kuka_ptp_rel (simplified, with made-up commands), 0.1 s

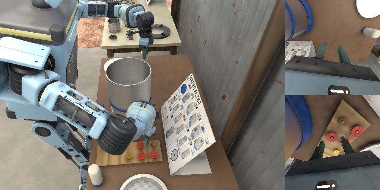R joints 82 32 -112 95 -108 69 25, 374 -189 54, -12 -12 -99, 71 -70 -1, 53. L joints 75 50 -66 113 74 -99 43, 425 247 270, 0 1 -100, 25 97 1, 39. Torso joints 496. Base. Camera 355 -800 962, 3 72 -69, 100 -6 -1

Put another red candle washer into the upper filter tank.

R: PTP_REL {A1 -0.71, A2 -0.38, A3 -0.09, A4 -1.06, A5 -0.32, A6 -0.58, A7 -0.34}
